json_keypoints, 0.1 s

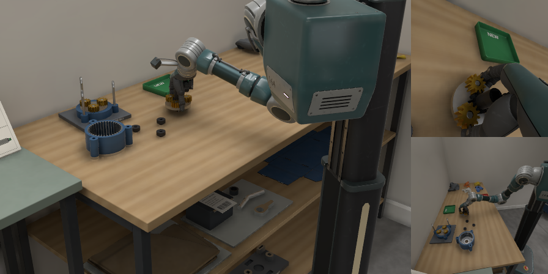R 177 -629 33, -1 1 -100, 3 -100 -1, 75, tips 15 3 125, 25 94 126, 6 93 125, -10 43 56, -22 42 51. Base. Camera 514 959 731, -23 -86 -45, -97 26 1
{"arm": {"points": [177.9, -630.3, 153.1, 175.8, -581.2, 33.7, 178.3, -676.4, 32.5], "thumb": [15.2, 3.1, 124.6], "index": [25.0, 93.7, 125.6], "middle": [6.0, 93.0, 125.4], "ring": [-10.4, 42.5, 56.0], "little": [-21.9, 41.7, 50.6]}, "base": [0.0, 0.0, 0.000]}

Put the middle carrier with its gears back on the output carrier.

{"arm": {"points": [188.2, -631.0, 183.1, 186.6, -589.6, 63.5, 188.7, -670.1, 62.7], "thumb": [19.3, 58.8, 110.3], "index": [21.9, 62.7, 123.5], "middle": [6.0, 64.8, 120.3], "ring": [-10.7, 42.8, 55.7], "little": [-21.4, 41.3, 51.4]}}
